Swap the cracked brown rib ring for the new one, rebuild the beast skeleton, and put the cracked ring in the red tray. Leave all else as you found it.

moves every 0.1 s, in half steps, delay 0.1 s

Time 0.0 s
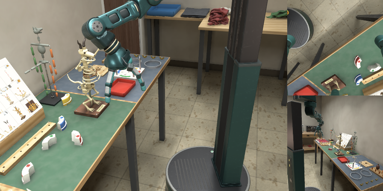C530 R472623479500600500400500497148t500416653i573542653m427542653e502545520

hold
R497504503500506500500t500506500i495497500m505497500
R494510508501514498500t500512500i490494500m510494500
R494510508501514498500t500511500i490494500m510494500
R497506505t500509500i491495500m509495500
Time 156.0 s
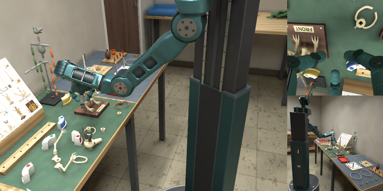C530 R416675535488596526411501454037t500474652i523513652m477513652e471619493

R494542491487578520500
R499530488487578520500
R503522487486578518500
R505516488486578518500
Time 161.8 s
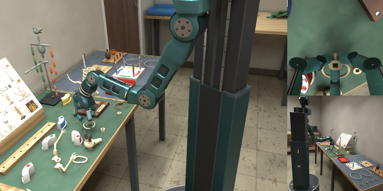C530 R422685524499600500600501501018t500485652i514508651m483510652e497639494

R491400536499480498500
R490400540500480500500
R490402540500478500500i485493492m519488489
R491402542499478498500i485493492m519488489
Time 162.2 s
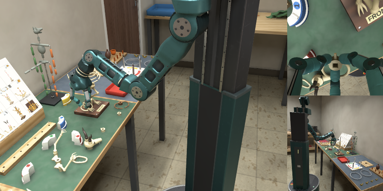C530 R421664532499600500599501515018t500485652i514508651m483510652e489631503

R491402542499478498500i485493492m520488489
R489402542500478500500i485493492m520488488
R489404544500478500500i485493492m520488488
R490404546500476500500i485493492m519488489
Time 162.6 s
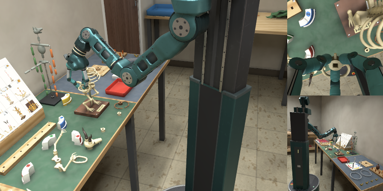C530 R418644540500600501595500531018t500485652i514508651m483510652e480618514

R492406548500476500500i485493492m519488488
R493408552500476500500i485493492m520487488
R495412559500476500500i485494492m519487488
R499418566500474500500t499513494i485494492m519488489
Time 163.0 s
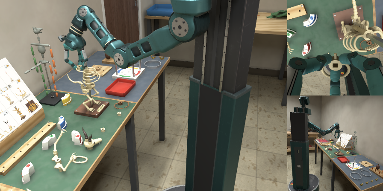C530 R417624551500600501588500547018t500485652i514508651m483510652e474600525

R507440573500474500500i485494492m519487488
R511464574500478500500t499513493i485494492m519487488
R511486557500484500500t499513493i485494492m519487488
R510498537500490500500t499513493i485494492m519487488
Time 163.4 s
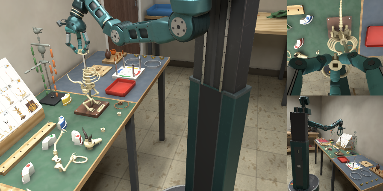C530 R418613567500600500578500563018t500485651i514508651m483510652e474582535

R504504515t499512494i485494493m519487489
R501502504500498500500t499512494i484494493m519487489
Rt499512493i484494492m519487488
Rt499512494i484494492m519487489
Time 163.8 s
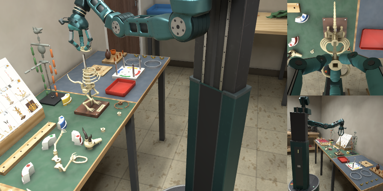C530 R419614569500600500576500565018t500485651i514508651m483510652e475579536

Rt499512494i484495492m519487489
R500506500498502499500t499512494i484495492m519487488
R499510498497502497500t499512494i484495492m519487488
R499518498497502497500t499512494i484495492m519487488
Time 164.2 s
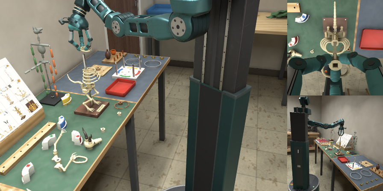C530 R419614569501600499577500564018t500485651i514508651m483510652e475579536

R498522499497502497500t499512494i484495492m519487488
R498524501t499512494i484495492m519487488
R500522500t499512494i484495492m519487488
R500530500t499512494i484495492m519487488
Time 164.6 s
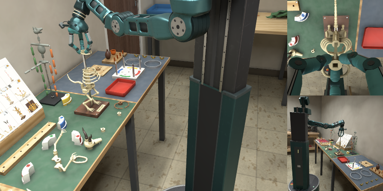C530 R419619569503600497577500563018t500484651i514508651m483510652e475579536

R500538500t499512494i484495492m520486488
R502546499t499512494i485495492m519487488
R502552499t499512494i485495492m519487488
R500554500t499512494i485496492m519486488
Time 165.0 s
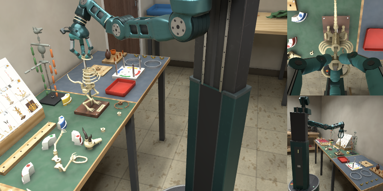C530 R419627569502600497577500563018t500484651i514508651m483510652e476584535

R500552500t499512494i485496493m519487488
R501542498t499512494i485496493m519487488
R501532498t499509496i488497495m515490492
R500518500t500503499i496499499m505496498
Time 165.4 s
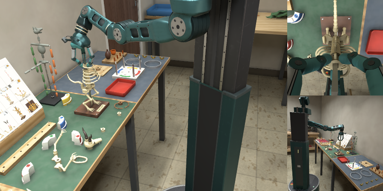C530 R419637569502600497577500563018t500484651i515508651m483510652e476588534

Rt500499500i501500500m499500500
Rt500499500
R502500499t500498499i501501499m499501499
Ri502501500m498501500
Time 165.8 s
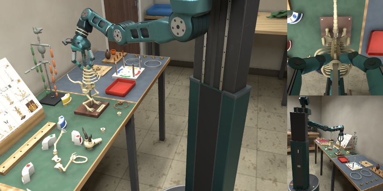C530 R419639569502600497577500563022t500482652i516509652m481511653e476588534

Rt500493500i505503500m495503500
Rt500491501i507504501
Rt500493501m498501500
Rt500497501i503502501
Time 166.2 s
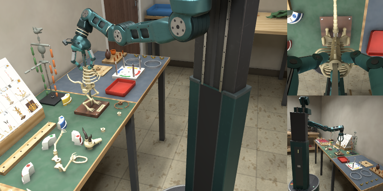C530 R419639569503600497577500563035t500475652i521512652m477513652e476588534

hold
hold
R500488500
R500472500
R500454500
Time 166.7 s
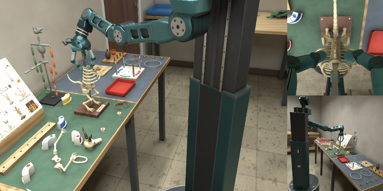C530 R419637569502600497577500563037t500473653i523514653m477513652e476587534

R499444498
R499438498
R500438500
R500438500
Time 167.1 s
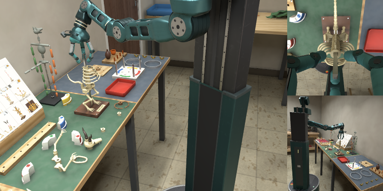C530 R419624569502600498577500563037t500473653i523514653m477513652e475582535

R498440494t500501500i499500500
R493454467500502500500
R485474436502504499500
R480510412502504499500
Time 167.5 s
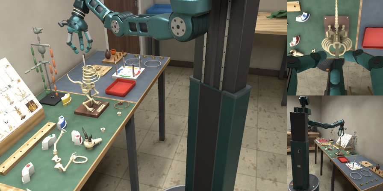C530 R417614563502600498578500562036t500474653i523513653m477513652e473583533

R478536404500504500500
R482556403500506500500
R483562407500506500500
R486564410500506500500
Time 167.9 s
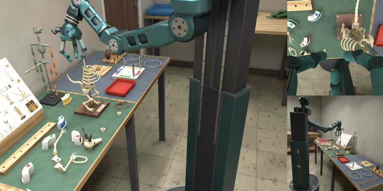C530 R413624543502600499581499559036t500474653i523513652m477513652e471601521

R486566410498506501500
R484566411
R484568411500504500500
R485568413502506501500
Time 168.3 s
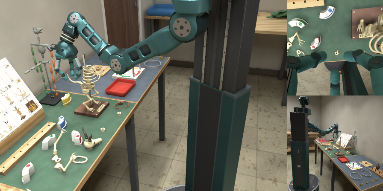C530 R410636527502600498582500557036t500474653i523513652m477513652e473615508

R487568412501506502500
R487566412501506502500
R485568413
R485568413500504500500
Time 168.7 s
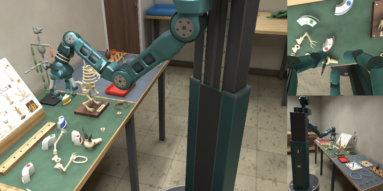C530 R407652506501600499585500553036t500474653i523513652m477513652e477624495

R485568413500506500500
R487568414500506500500
R487570414501506502500
R485570415
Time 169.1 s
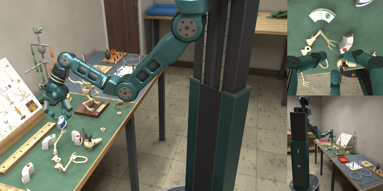C530 R404665490501600500587499550036t500474653i523513652m477513652e480630485

R485570415501504502500
R487566423501506502500
R490560430
R493544450
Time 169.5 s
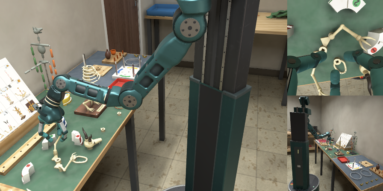C530 R401679473500600500588499547036t500474653i523513652m477513652e482632477

R496528468498502501500
R496512486
R499502496
hold
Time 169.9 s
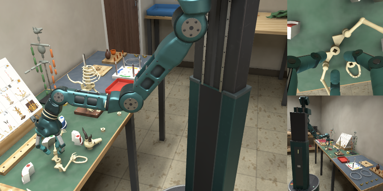C530 R400684467500600500589500546036t500474653i523513652m477513652e482632475

hold
R502514499
R502528499
R502546499
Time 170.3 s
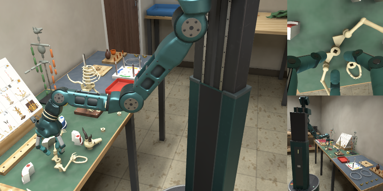C530 R401687467500600500589500546036t500474653i523513652m477513652e482632475

R500554500
R502550499
R500536500
R500520500502500501500
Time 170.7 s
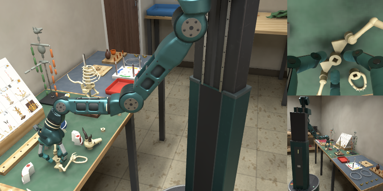C530 R401698467500600500589500546036t500474653i523513652m477513652e482632475

hold
hold
Rt500503500i498499500m502499500
Rt500505500i496497500m504498500
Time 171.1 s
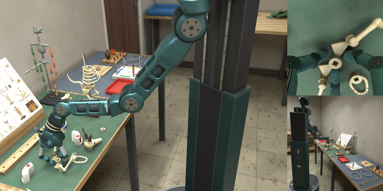C530 R401698467500600501589500546033t500476653i522513653m478513652e482632475

Rt500505500m504498500
Rt500505500i495497500m504498500
Rt500505500i495497500m504498500
Rt500505500i495497500m504498500
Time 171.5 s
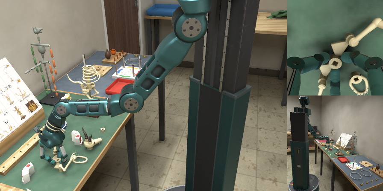C530 R401698467500600501589500546023t500481653i517510653m482510652e482632475

Rt500501500i495497500m504498500
Ri494497500m505497500
Rt500507497i492496496m507496497
Rt500514494i486492491m513492492
Rt500518491i481489487m519489488
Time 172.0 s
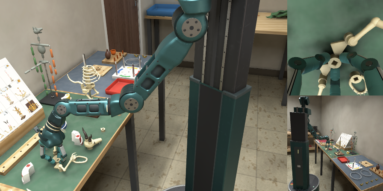C530 R401698467500600501589500546019t500482653i515508653m484509653e482632475

R500500500
Rm518489489
Rt500516492m518489489
Rm518489489
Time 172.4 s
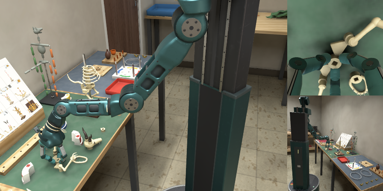C530 R401698467500600501589500546018t500483653i514508653m485509652e482632475

R500498500
R500486500
R501468502
R502444516500502500500
R504426532500506500500
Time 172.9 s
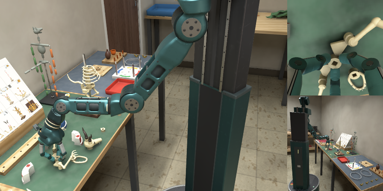C530 R401692468500600501589500545018t500483653i514508653m485509652e483633475

R507416550500512500500
R509414564499516498500
R509418572499516498500
R508420577499516498500
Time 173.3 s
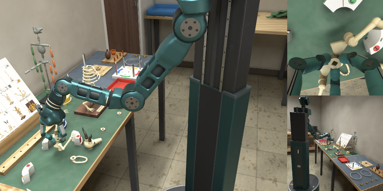C530 R403674481500600500593500536018t500483653i514508653m485509652e483633480

R511424578500518500500
R511426580500518500500i482488488m517489489
R511426580500518500500i482488488m517488489
R512426582499518498500i482488488m517488489
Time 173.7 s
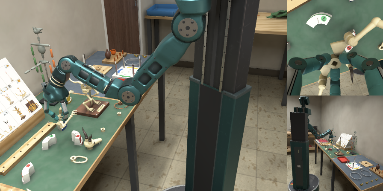C530 R405658497499600500597501524018t500483653i514508653m485509652e480629487

R512428582501520498500i482488488m517488489
R510428582502520499500i482488488m517488489
R510428582502518499500i482488488m517488489
R512428582500518500500i482488488m517488489
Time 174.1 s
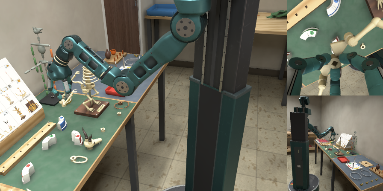C530 R407641517500600500600500509018t500483653i514508653m485509652e476623497

R512428582500518500500i482488488m517488489
R512430584502518499500i482488488m517488489
R512430584502520499500i482488488m517488489
R514432583502520499500i482488488m517488489
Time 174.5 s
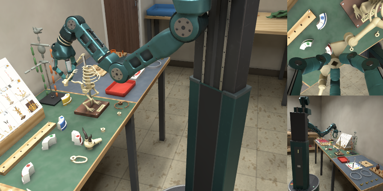C530 R410628532500600501600500497018t500483653i514508653m485509652e472614507

R515432585502520499500i483488488m517488489
R515434587502520499500i483488488m517488489
R518442590500520500500i483488489m517488489
R522452591500522500500i483487489m517488489
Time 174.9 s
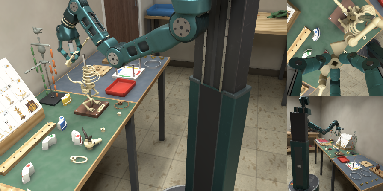C530 R413615550500600501598500482018t500483653i514508652m485509652e470602519

R526470590500522500500i483487489m517488489
R528488581500520500500i483487489m517488489
R524504560500516500500i483487489m517487489
R518510535500510500500i483487489m517487489
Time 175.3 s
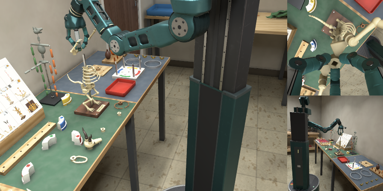C530 R419612568500600500594500467018t500483653i514508652m485509652e473595527

R507508512i483487489m517487489
Ri483487489m517487489
R499500498i483487489m517487489
Ri483487489m517487489
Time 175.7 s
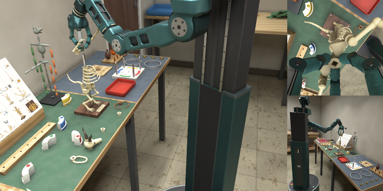C530 R419613569500600500594500466018t500483653i514508652m485509652e474596528

Ri483487489m517487489
R500500500500502500500i483487489m517487489
R500506500i483487489m517487489
R500512500497502497500i483487489m517487489
R500518500497502497500i483487489m517487489
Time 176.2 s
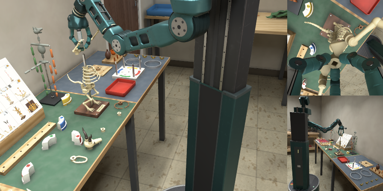C530 R419614569501600499594499465018t500483653i514508652m485509652e474596528

R500520500498504499500i483487489m517487489
R502522499i483487489m516487489
R502522499i483487489m516487489
R502532499i483486489m516487489
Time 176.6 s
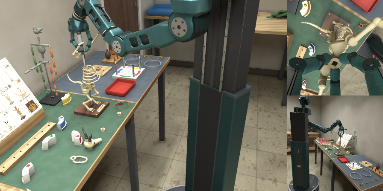C530 R420618569502600498593497464018t500483653i514508652m485509652e475598527

R499544498i483486489m516487489
R499556498i483486489m516486489
R499558498i483486489m516486489
R499550498i483486489m516486489
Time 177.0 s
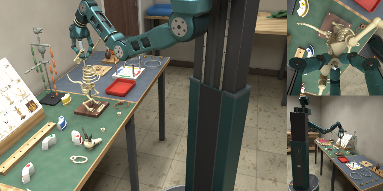C530 R420628569502600498593497464018t500483653i514508652m485509652e477604525

R499536498t500511495i488490493m512490493
R500518500t500503499i496497498m504497498
Rt500499500i501500500m499500500
Rt500499500i501501500m499501500
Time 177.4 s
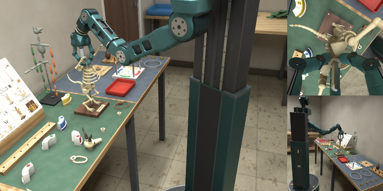C530 R419634569502600498593498464020t500481653i515509653m484509653e478606524

Rt500498500i502501500m499501500
Rt500498500m498501500
Rt500494499i506503499m495503499
Rt500494500i506504500m494503500
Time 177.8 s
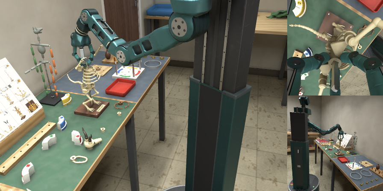C530 R419634569502600498593498464026t500478653i518510653m481511652e478607524

Ri505503500m496502500
Rt500498500
hold
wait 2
R499486498
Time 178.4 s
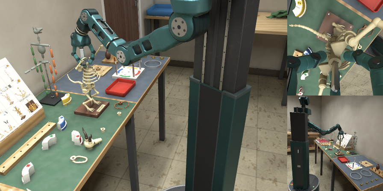C530 R419634569502600498593498464036t500474653i523513653m478513652e478606524

R499470498
R500450500
R502436499
R502430499
